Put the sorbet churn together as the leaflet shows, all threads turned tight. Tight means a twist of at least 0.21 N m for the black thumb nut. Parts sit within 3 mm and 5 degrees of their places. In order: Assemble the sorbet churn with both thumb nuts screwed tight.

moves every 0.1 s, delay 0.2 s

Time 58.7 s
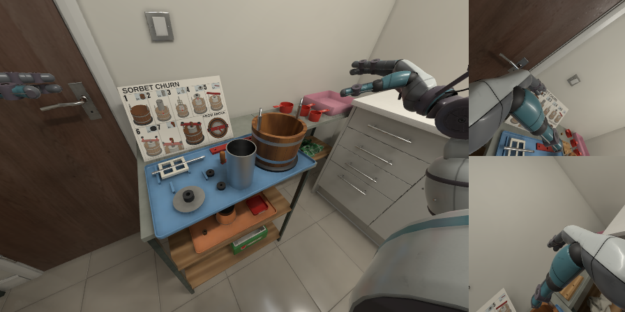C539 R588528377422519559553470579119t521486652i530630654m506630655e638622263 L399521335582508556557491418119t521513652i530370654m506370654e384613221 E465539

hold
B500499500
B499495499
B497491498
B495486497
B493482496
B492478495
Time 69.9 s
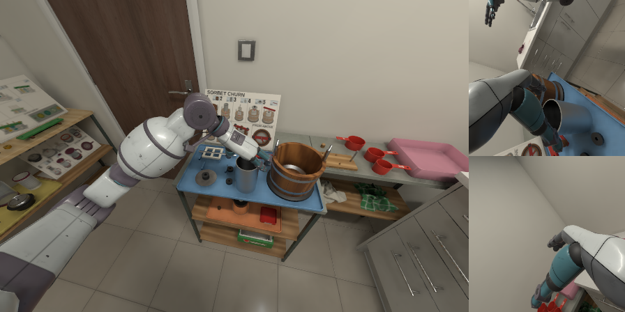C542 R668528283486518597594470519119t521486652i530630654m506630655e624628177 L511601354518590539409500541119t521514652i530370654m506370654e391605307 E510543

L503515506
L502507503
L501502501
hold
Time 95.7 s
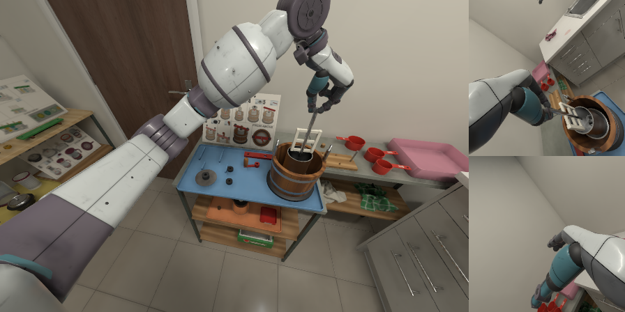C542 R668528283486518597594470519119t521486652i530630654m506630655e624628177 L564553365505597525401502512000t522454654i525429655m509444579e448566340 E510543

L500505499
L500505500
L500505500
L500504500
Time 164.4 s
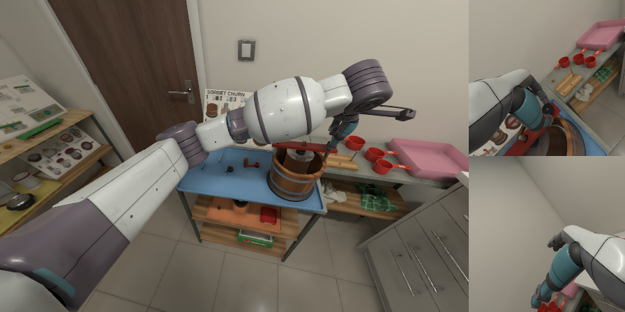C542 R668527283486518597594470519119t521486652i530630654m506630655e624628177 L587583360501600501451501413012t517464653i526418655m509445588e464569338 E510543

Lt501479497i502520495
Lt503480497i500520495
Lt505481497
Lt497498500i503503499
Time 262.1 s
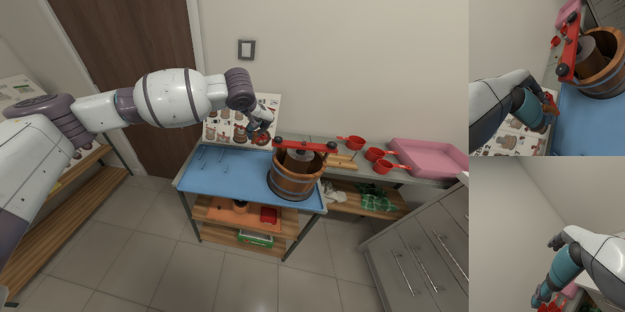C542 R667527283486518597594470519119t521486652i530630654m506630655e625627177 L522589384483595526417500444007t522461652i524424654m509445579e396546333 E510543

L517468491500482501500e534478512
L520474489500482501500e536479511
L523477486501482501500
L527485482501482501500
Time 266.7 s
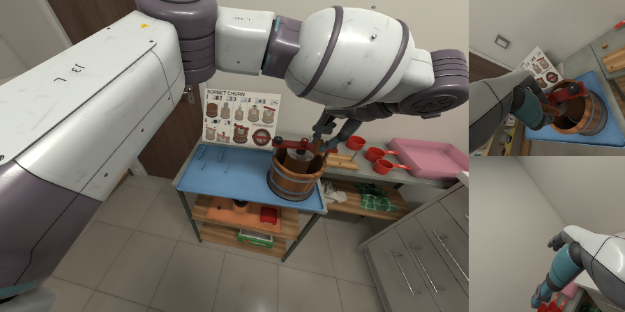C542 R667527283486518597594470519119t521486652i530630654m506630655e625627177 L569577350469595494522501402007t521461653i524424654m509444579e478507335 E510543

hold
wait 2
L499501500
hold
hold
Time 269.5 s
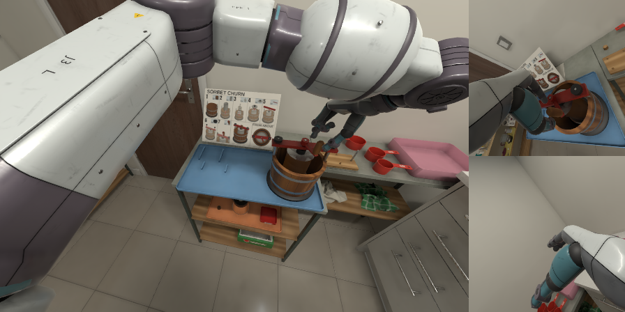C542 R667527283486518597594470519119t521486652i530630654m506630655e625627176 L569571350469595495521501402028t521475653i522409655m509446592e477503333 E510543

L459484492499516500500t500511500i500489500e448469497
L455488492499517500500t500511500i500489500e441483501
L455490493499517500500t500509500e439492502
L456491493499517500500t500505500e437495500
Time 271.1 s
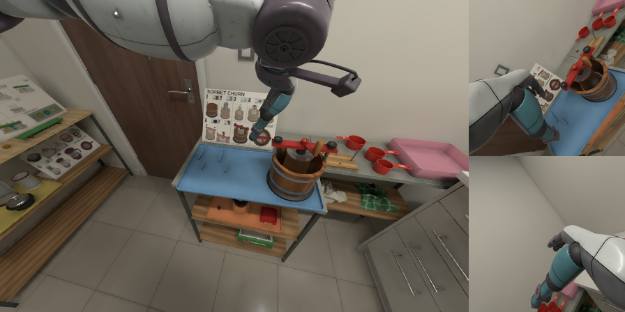C542 R668527283486518597594470519119t521486652i530630654m506630655e625627176 L519553342472595515454500411061t521497653i521387655m509446593e407488325 E510543

hold
hold
hold
hold
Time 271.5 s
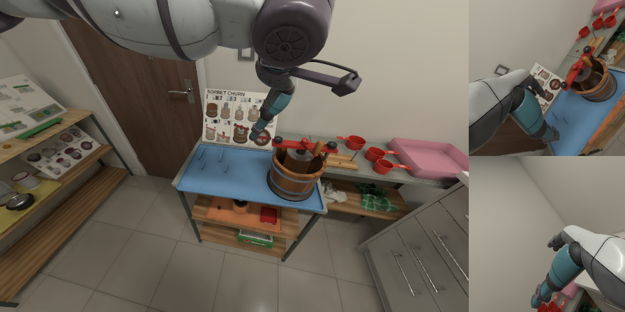C542 R667527283486518597594470519119t521486652i530630654m506630655e625627177 L519553342472595515454500411061t521497653i521387655m509446593e407488326 E510543

hold
hold
hold
hold
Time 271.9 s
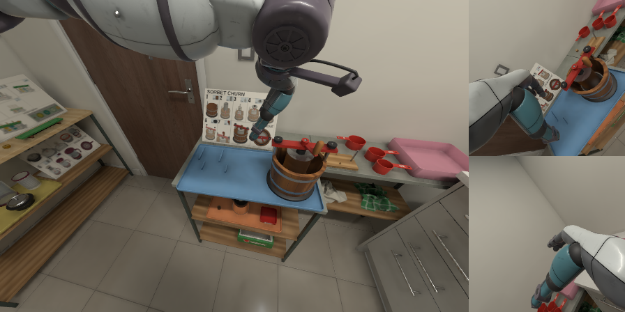C542 R667527283486518597594470519119t521486652i530630654m506630655e625627177 L519553342472595515454500411061t521497653i521387655m509446593e407488326 E510543

done
